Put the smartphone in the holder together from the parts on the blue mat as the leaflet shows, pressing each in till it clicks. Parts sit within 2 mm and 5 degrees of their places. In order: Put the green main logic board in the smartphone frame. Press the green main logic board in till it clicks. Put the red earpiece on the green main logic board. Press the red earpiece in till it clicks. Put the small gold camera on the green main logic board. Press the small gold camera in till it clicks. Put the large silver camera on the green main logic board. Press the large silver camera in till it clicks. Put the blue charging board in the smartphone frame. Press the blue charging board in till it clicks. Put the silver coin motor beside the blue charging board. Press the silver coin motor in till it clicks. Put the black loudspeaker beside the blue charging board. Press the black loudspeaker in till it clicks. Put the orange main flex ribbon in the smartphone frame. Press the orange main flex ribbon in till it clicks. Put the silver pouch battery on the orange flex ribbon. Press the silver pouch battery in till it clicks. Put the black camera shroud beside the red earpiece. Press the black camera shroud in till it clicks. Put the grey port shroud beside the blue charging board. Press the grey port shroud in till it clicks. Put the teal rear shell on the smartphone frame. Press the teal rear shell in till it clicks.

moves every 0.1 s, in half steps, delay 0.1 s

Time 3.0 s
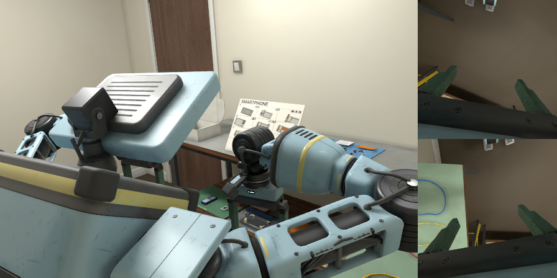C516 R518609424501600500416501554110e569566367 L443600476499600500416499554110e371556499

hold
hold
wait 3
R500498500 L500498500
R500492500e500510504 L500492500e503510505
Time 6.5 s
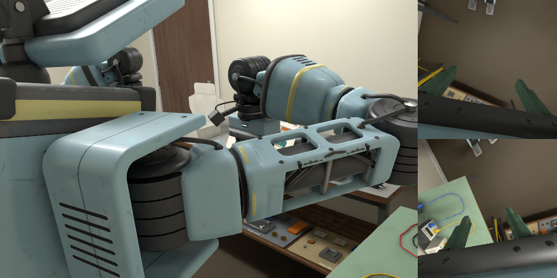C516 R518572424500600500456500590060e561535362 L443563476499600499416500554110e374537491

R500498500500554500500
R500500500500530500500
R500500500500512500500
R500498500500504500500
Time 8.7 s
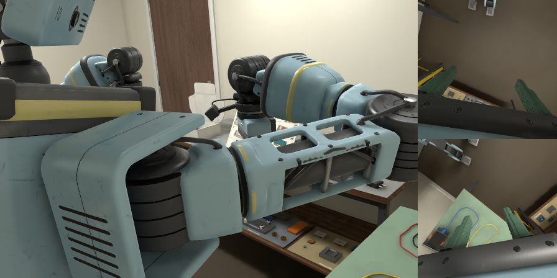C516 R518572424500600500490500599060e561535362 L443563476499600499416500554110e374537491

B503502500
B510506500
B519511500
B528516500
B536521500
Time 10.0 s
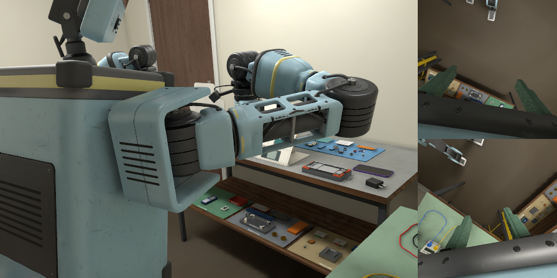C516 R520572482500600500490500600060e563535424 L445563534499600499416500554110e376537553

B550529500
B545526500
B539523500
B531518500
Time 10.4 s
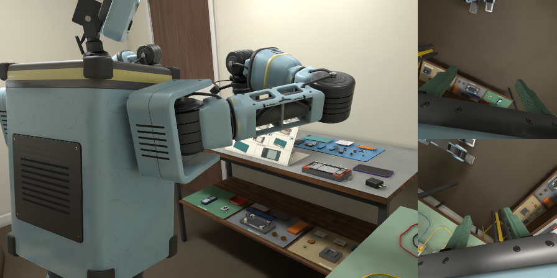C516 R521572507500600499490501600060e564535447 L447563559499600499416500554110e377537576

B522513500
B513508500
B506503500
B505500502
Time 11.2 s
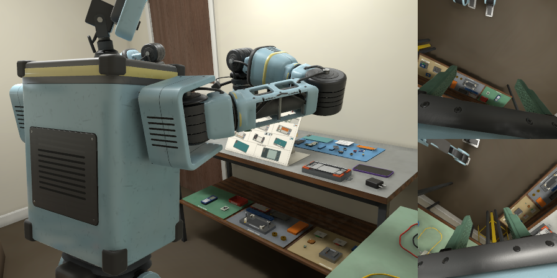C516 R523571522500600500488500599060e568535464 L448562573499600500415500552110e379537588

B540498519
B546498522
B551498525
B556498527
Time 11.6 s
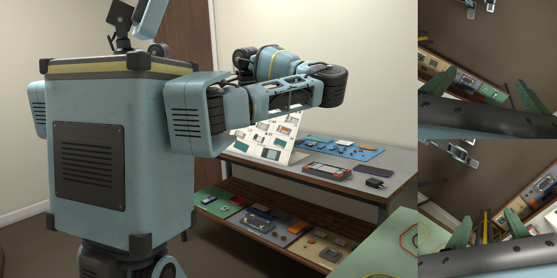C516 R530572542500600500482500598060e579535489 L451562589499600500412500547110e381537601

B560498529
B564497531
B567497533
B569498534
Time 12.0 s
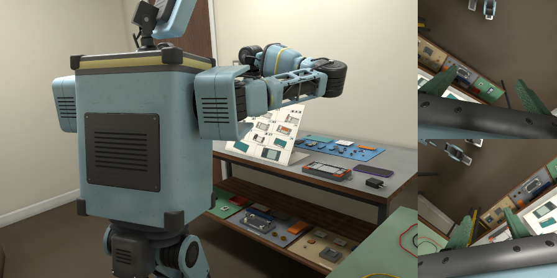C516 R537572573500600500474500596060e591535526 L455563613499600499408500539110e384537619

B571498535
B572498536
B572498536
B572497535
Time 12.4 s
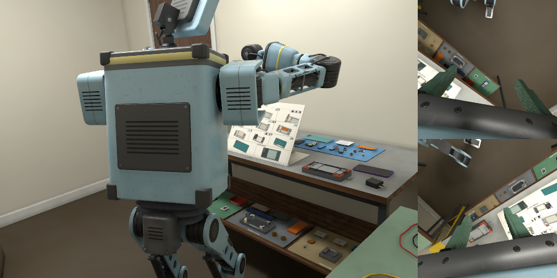C516 R542572611500600500463500593060e600535569 L455563641499600499404500529110e384537639

B571497534
B568498533
B565498532
B562498530
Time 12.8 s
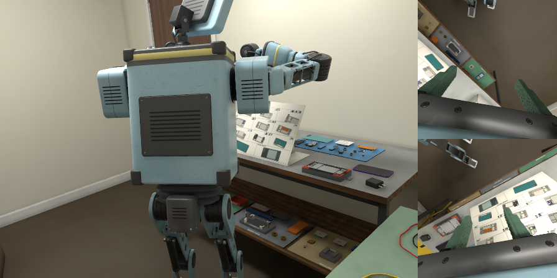C516 R543572647500600500454500589060e605535611 L454563668499600499402500519110e383537659

B558498528
B553498526
B547497524
B542498521
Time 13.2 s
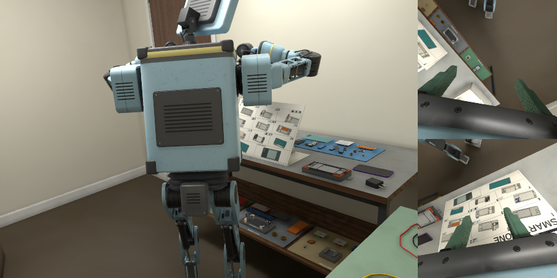C516 R540572677500600500447501585060e606535644 L450563690499600499401500511110e381537674

B536498517
B529498514
B522499511
B514499507
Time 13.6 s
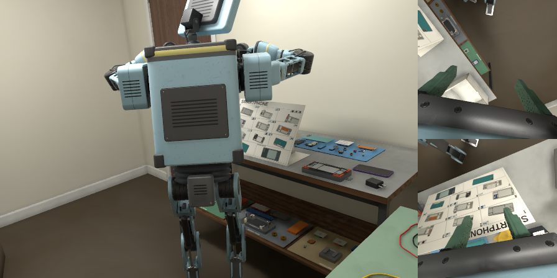C516 R538572694500600500443501582060e605535663 L447563703500600499400500505110e379537683

B507500503
hold
hold
hold
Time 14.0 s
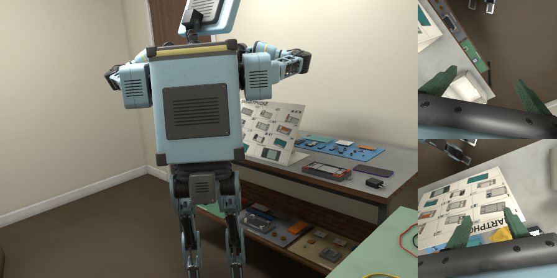C516 R537572697500600500442500581060e605535665 L446563705500600499400500505110e379537684

hold
hold
hold
hold
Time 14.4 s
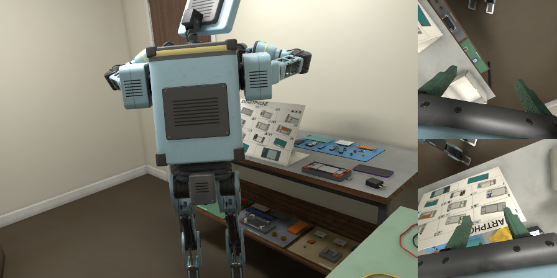C516 R537572697500600500442500581060e605535665 L446563705500600499400500505110e379537684

R518500498500500500475
R542500498
R573500496
R598500496501498501500
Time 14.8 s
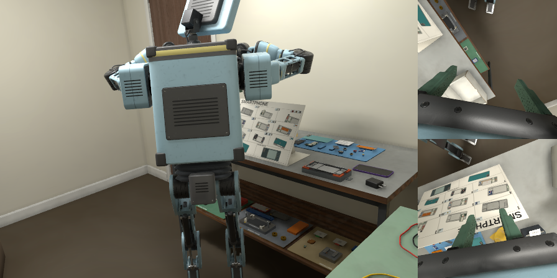C516 R543572697500600500442500581035e610535659 L446563705500600499400500505110e379537684

R612500495
R616500493500498500500
R617500492
R616500493500496500500
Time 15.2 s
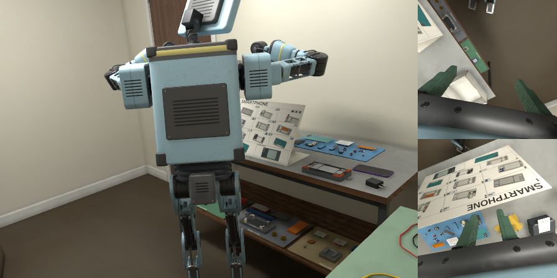C516 R567572695500600500441500580035e622537641 L446563705500600499400500505110e379537684

R617502495
R617504495501498499500
R614514492501498499500
R610528491501496499500
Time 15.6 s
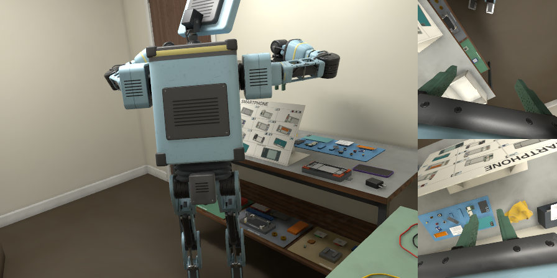C516 R593572694499600500439499579035e627538626 L446563705500600499400500505110e379537684

R606544490
R599560489499498499500
R586576488499496499500
R570588487
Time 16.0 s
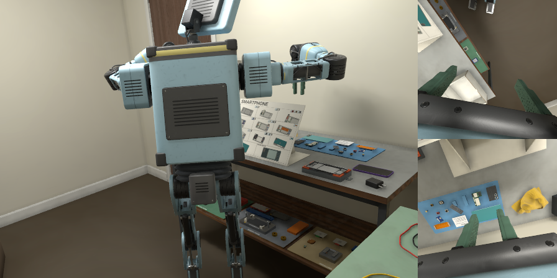C516 R615583691499600499437500578035e629539616 L446563705500600499400500505110e379537684

R554598487501498499500
R543604488501498499500
R533608487
R525602487
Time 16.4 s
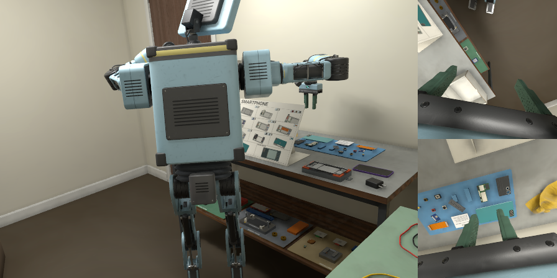C516 R626605688500600499435500576035e629541612 L446563705500600499400500505110e379537684

R516578491
R510552495
R504526498
hold
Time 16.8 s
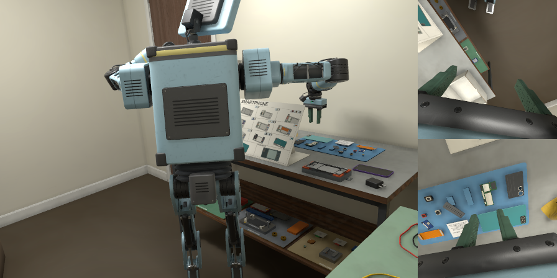C516 R629620686500600500435500576035e629543613 L446563705500600499400500505110e379537684

hold
hold
R494520500500498500500
R489546501
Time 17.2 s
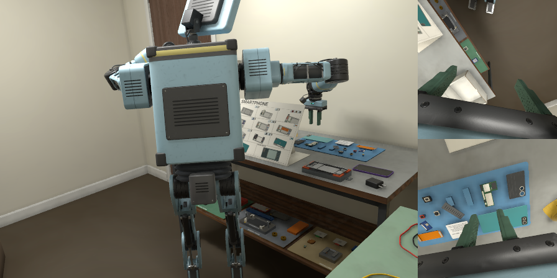C516 R629622686500600500435500576035e629543613 L446563705500600499400500505110e379537684

R490572499
R494582500501498499500
R497566500
R500538500
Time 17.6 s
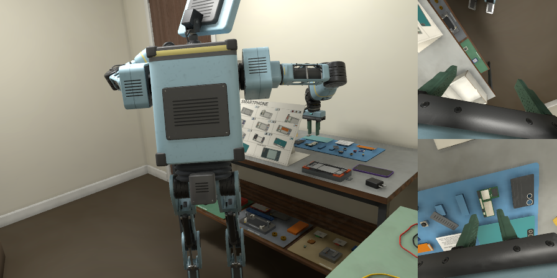C516 R627637686500600500434500575035e628548618 L446563705500600499400500505110e379537684

R500514500
hold
hold
hold
R501520499
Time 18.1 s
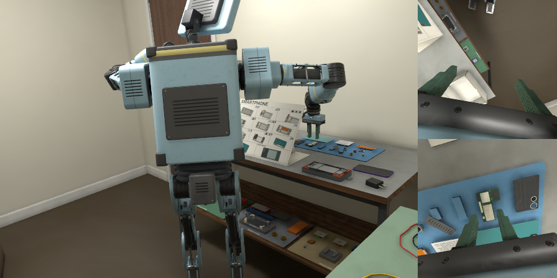C516 R627639686500600500434500575035e628548618 L446563705500600499400500505110e379537684

R503538497
R501536496
R501522499500502500500
R499514501
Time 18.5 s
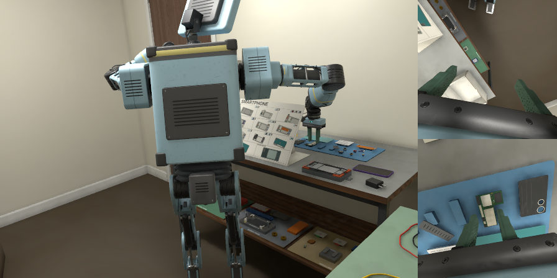C516 R628645686500600500434500575035e627551620 L446563705500600499400500505110e379537684

R500510500
hold
R500502500
hold
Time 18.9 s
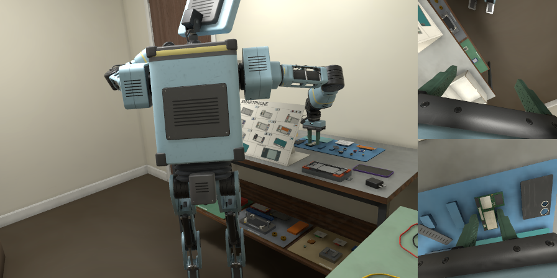C516 R628647686500600500435500576035e627551620 L446563705500600499400500505110e379537684

R500500500500500500489
hold
hold
hold
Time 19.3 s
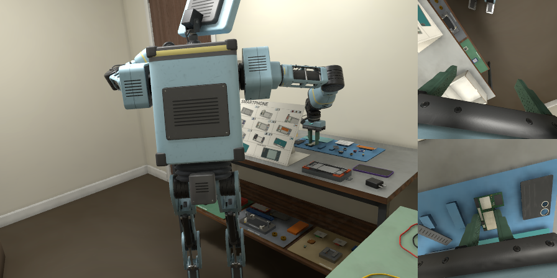C516 R628647686500600500435500576028e627551620 L446563705500600499400500505110e379537684

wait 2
R500488500
R501472496
R511456478
R526450456
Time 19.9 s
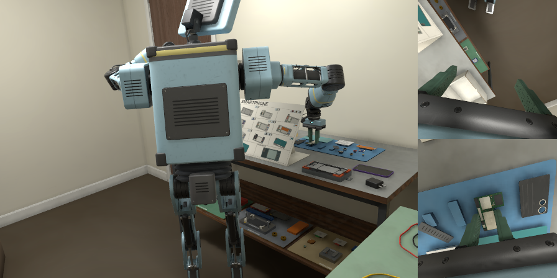C516 R628643685500600500435500576028e628549617 L446563705500600499400500505110e379537684

R544460427
R555478405
R561492396500498500500
R562498394
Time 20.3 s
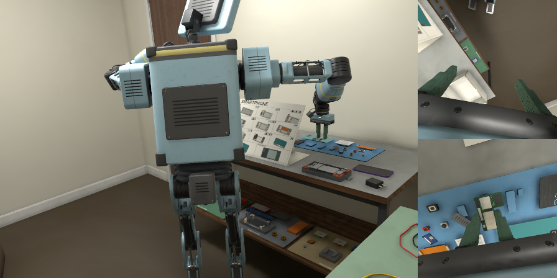C516 R638636668500600500434500576028e629538602 L446563705500600499400500505110e379537684

R558500393e492462434
R549502388
R527502385
R504500381
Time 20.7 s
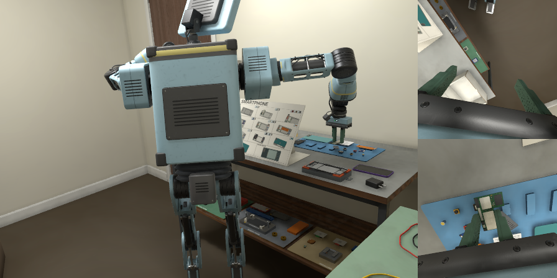C516 R649636644500600500434500575028e627530588 L446563705500600499400500505110e379537684

R471500388
R443500398500498500500e472454441
R417500416e473458449
R402502429e474460463
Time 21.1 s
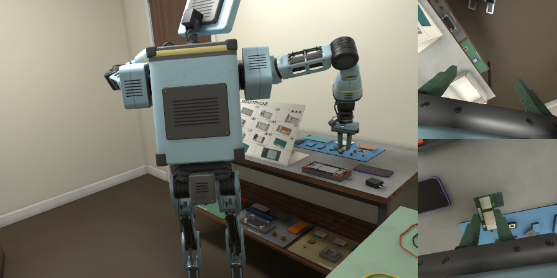C516 R641636621500600500433500575028e621519576 L446563705500600499400500505110e379537684

R394502438499500501500e477466472
R393502442e478478470
R401502449e479490463
R412506454e481502461
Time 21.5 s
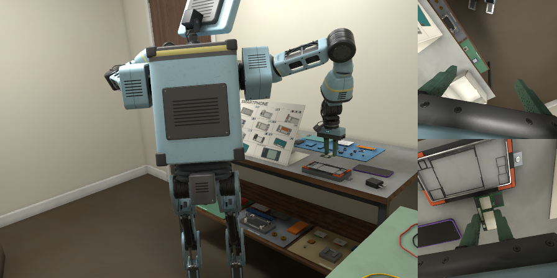C516 R618636608500600500433500574028e616514569 L446562705500600499400500505110e379537684

R442506469e486508471
R468506485
hold
hold
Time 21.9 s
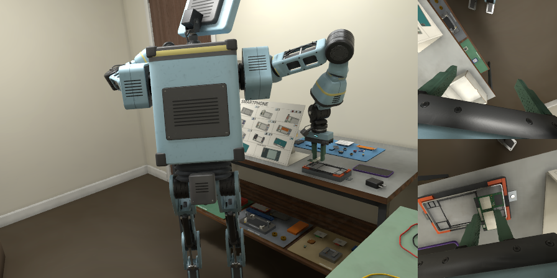C516 R607637602500600501433500575028e614516564 L446563705500600499400500505110e379537684

R501500499
hold
R500502500
R499516499
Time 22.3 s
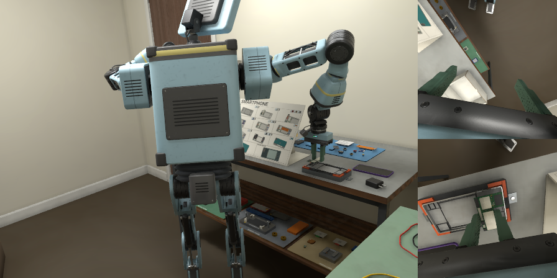C516 R607637602500600500433500575028e614516564 L446563705500600499400500505110e379537684

R496528499
R497528500
R500518500
R500510500
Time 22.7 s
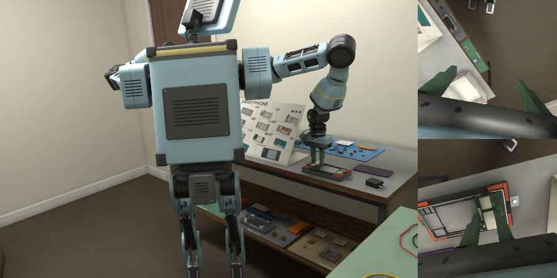C516 R607642602500600500433500575028e616520565 L446563705500600499400500505110e379537684

R499506499
R500504500
hold
hold
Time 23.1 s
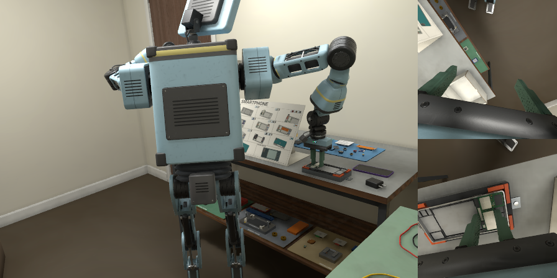C516 R607643602500600500433500575028e617521566 L446563705500600499400500505110e379537684

hold
R500500500499500499510
R500500500499500499506
hold
hold
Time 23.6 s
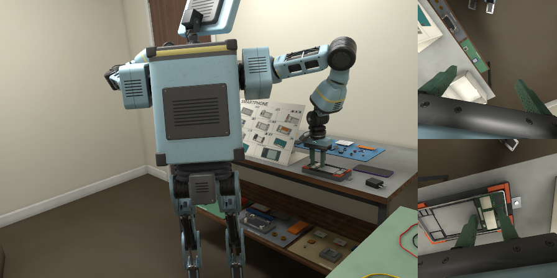C516 R607643602500600500433500575034e617522566 L446563705500600499400500505110e379537684

R500498500
R500492500
R497490497
R490496496
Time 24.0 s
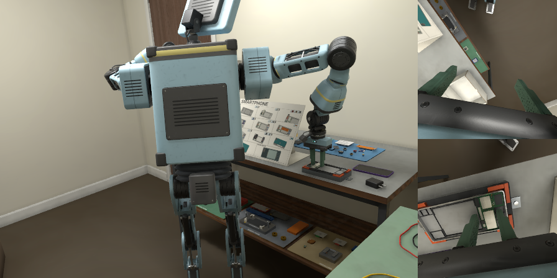C516 R607642602500600500433500575034e616520565 L446563705500600499400500505110e379537684

R490500496
hold
hold
R500500500501500501466
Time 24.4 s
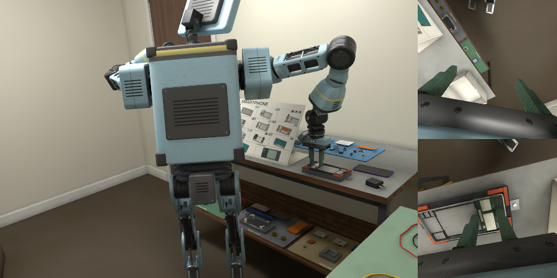C516 R605642601500600500433500575034e616521565 L446563705500600499400500505110e379537684

hold
R500500500500500500500
hold
hold
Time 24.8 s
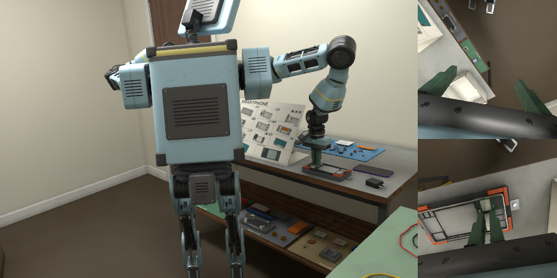C516 R605642601500600500433500575000e616520565 L446563705500600499400500505110e379537684

hold
R500502500
R500506500
R500510500
R500514500
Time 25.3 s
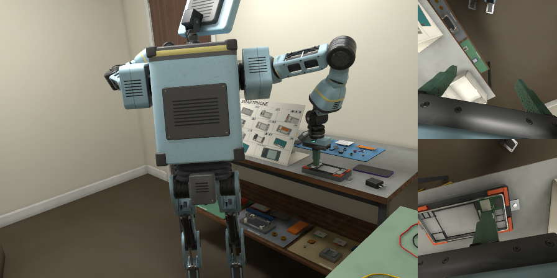C516 R605643601500600500433500575000e616521565 L446563705500600499400500505110e379537684

R500518500
R500522500
R500526500
R500528500
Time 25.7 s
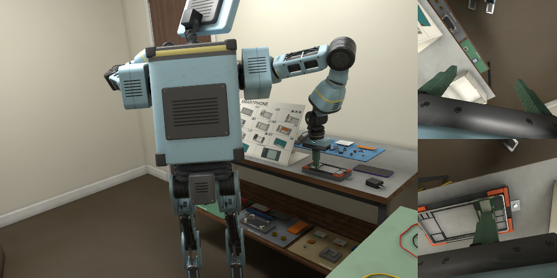C516 R605643601501600500433500575000e617522565 L446563705500600499400500505110e379537684

hold
hold
R500502500e499502499
R503478503500502503519e491478495
